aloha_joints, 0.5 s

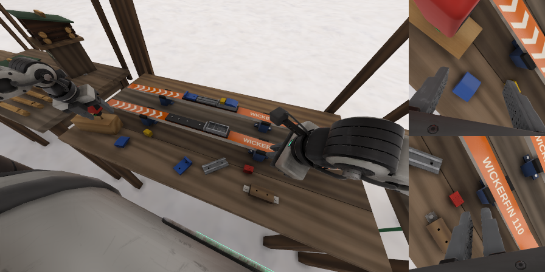R joints 66 39 -74 137 -130 91 11, 371 -69 192, 45 22 -87, 89 -25 39, 13. L joints 91 109 -101 106 -97 61 40, 322 560 155, 34 8 -94, 64 -75 16, 70. Torso joints 471. Base. Head 23 52. Camera 110 30 517, 57 24 -78, 39 -92 0
[1.585, 1.910, -1.757, 1.855, -1.695, 1.060, 0.700, 0.63, 1.149, 0.687, -1.287, 2.384, -2.267, 1.586, 0.200, 0.12, 0.471, 0.000, 0.000, 0.000, 0.400, 0.899]

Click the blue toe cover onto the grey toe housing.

[1.542, 1.951, -2.060, 1.993, -2.045, 0.625, 0.514, 0.63, 1.142, 0.686, -1.282, 2.384, -2.270, 1.589, 0.197, 0.12, 0.471, 0.000, 0.000, 0.000, 0.399, 0.898]
